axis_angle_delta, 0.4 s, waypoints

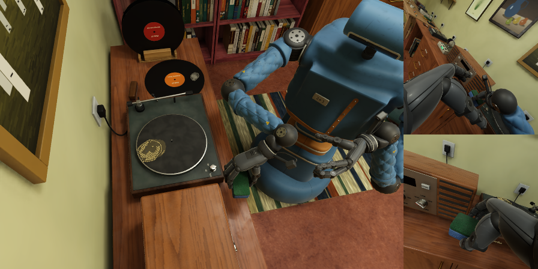R 691 -139 118, 37 12 -92, 62 -78 14, 53, tips 17 12 124, 27 82 124, 6 81 124, -16 80 121. L 521 19 251, 35 -91 -22, -93 -37 3, 96, tips 17 13 122, 29 -106 124, 6 -107 125, -18 -107 121. Camera 1047 -80 923, -46 -29 -84, -57 82 3

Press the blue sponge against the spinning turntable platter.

right position: -1.3 -8.8 4.1; rotation: 0.03 0.15 -0.99 3.8; gripper: 3.8; thumb: 0.0 0.6 0.0; index: 0.0 -0.4 0.0; middle: 0.0 -0.3 0.0; ring: 0.0 -0.1 0.0
left position: 0.0 0.0 0.0; rotation: 0.27 -0.77 0.58 0.1
